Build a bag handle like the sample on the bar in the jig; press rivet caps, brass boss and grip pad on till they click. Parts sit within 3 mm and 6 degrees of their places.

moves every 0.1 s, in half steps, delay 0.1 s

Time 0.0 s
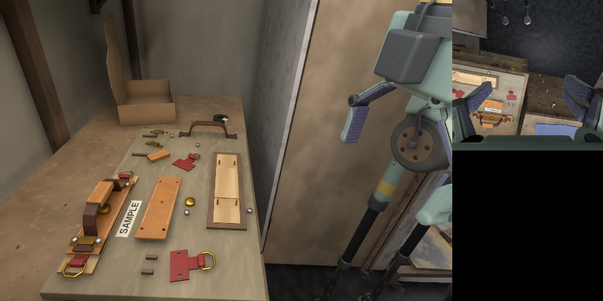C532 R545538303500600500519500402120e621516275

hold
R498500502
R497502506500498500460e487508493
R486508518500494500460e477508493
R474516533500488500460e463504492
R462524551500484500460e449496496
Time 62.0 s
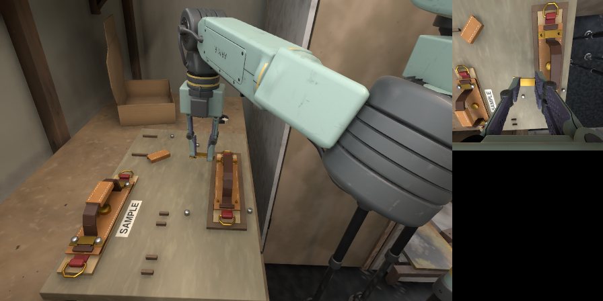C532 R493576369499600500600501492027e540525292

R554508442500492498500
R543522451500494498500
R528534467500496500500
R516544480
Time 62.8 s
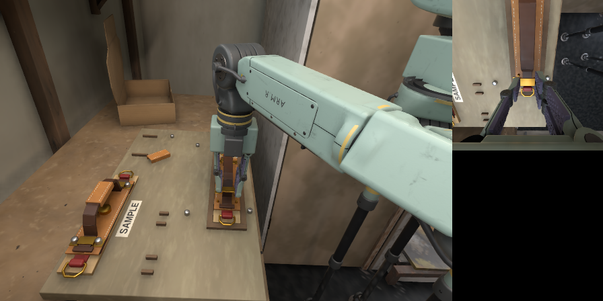C532 R507587353500600500600500499027e557531278

hold
hold
R500500500
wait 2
R500504500
R500510502
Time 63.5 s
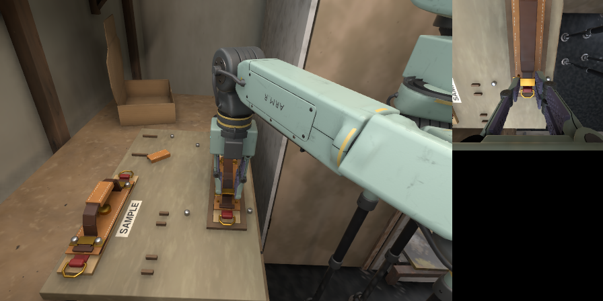C532 R507587353500600500600500500027e557531278

R500520502
R500526500
R500522500
R500512500
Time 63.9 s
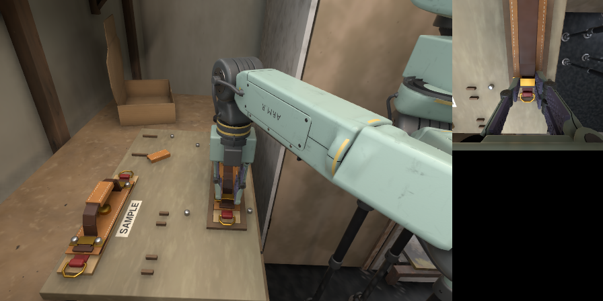C532 R507592353500600500600500500027e556533278

hold
R500502500
hold
hold
R500500500500500500510
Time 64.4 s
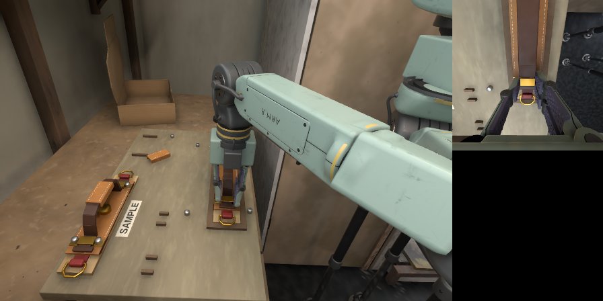C532 R507593354500600500600500500027e556534277

R500500500500500500508
hold
hold
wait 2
R500494500
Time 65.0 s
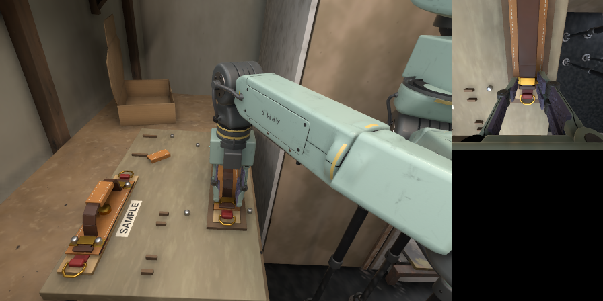C532 R507593354500600500600500500035e556534277

R500484500
R498468500
R496454498500500500485
R481452494500496500500
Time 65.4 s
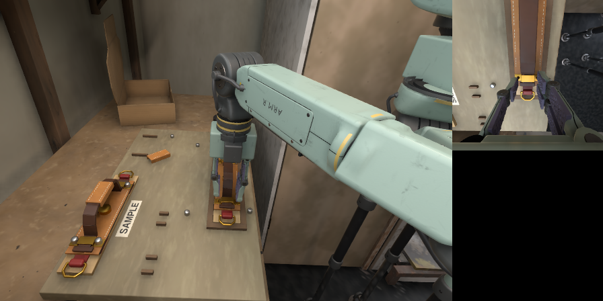C532 R507588354500600500600500500035e556532278

R464460488500490500500
R442476483500486500500
R427492478500482500500
R427514478500482500500
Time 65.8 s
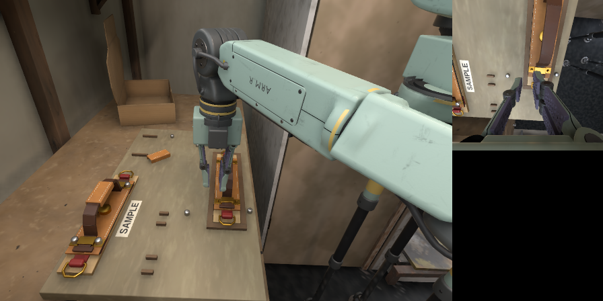C532 R497581350500600500600500508020e555529280

R437530481500484500500
R458542489500490500500
R479548494
R494538499498498502500
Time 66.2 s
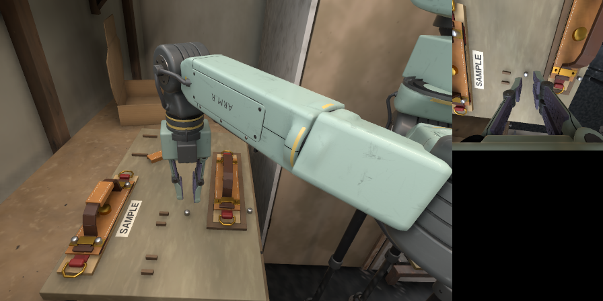C532 R486588347501600500598499518020e549531282

R500520500
R500508500
hold
hold
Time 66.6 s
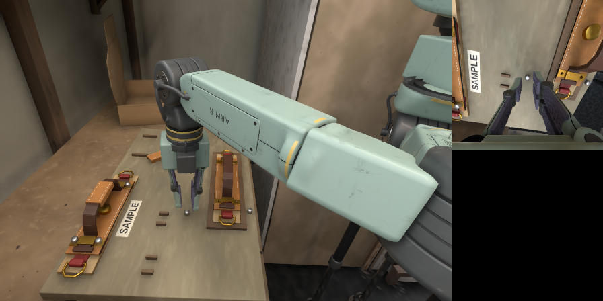C532 R485592347500600500598500519020e548533282

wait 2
R500504500
R500512500
R500522500
R500528500
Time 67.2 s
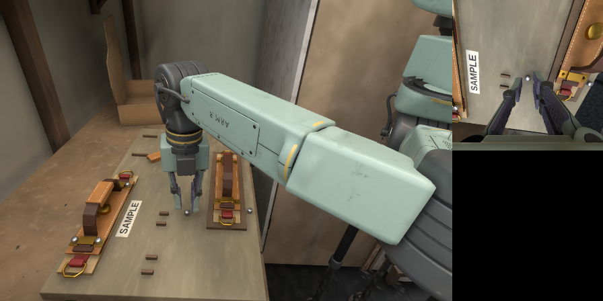C532 R485594347500600500598500519020e548534282

R500524500
R500516500
hold
hold
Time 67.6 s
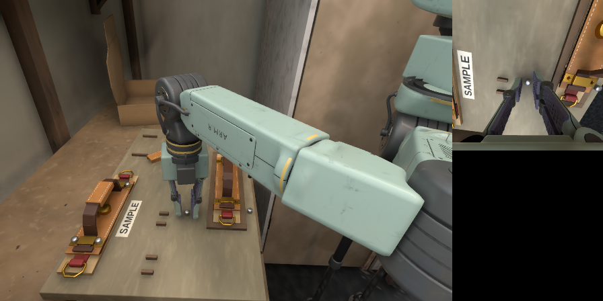C532 R485598347500600500598500519020e548536282

R500500500500500500480
hold
hold
hold
hold
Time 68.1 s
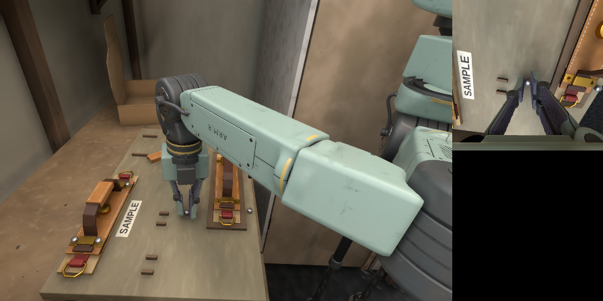C532 R485598347500600500598500519011e548536282

hold
hold
hold
hold
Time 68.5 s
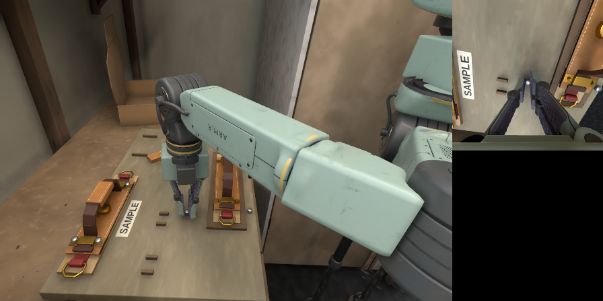C532 R485598347500600500598500519009e548536282

hold
R500496500
R502490500
R508474503
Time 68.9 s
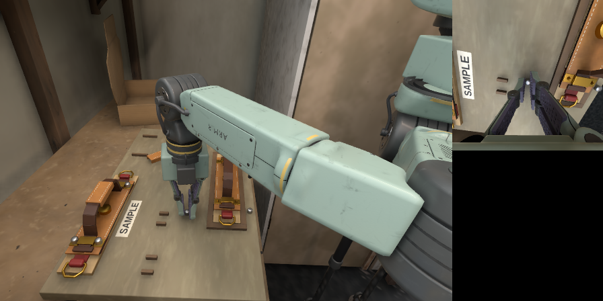C532 R485598347500600500598500519009e548536282

R519458506
R539444510500498500500
R558438513502496500500
R574438518502494498500
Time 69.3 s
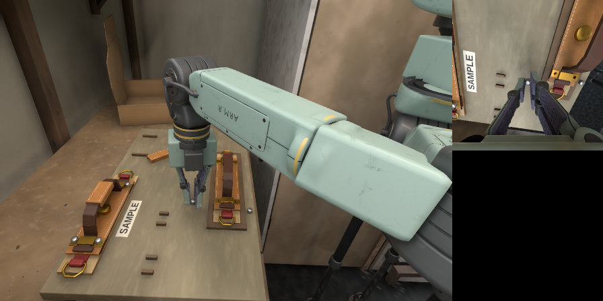C532 R490589348500600500598500519009e551532281

R581444519500494498500e537474488
R574460518
R562482515500498498500
R541508509
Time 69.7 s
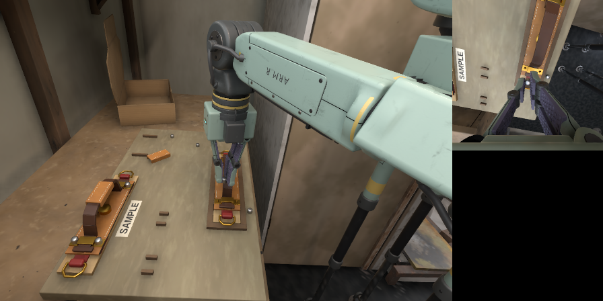C532 R506578352499600500597501523009e559526279

R523530505500498498500
R508542501
R502542500
R500532500
